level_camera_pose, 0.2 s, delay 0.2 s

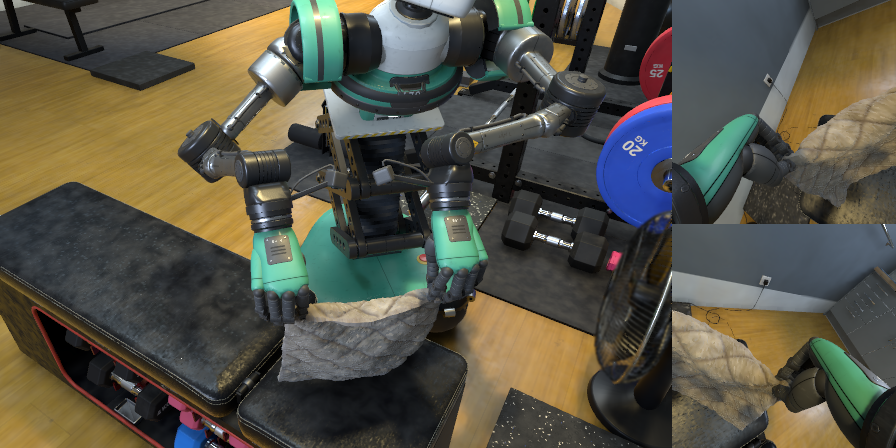R -51 556 525, 6 100 2, 20 1 -98, 0, tips 16 31 124, 21 45 124, 4 42 123, -12 47 121, -28 49 109. L 161 556 568, -7 100 2, -20 -3 98, 0, tips 16 -32 124, 21 -47 124, 4 -45 124, -13 -47 122, -28 -49 109. Camera 1268, 1 59 80, 100 -1 0
R487639381506600502520501402000t500500500i500500500m500500500r500500500l500500500 L540639392493600502480497598000t500500500i500500500m500500500r500500500l500500500

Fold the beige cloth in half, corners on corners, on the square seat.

R489628375506600502520501402000t505543478i497479488m501494495l500501500 L542628386493600502480497598000t506456476i496523487m501510494l500499500
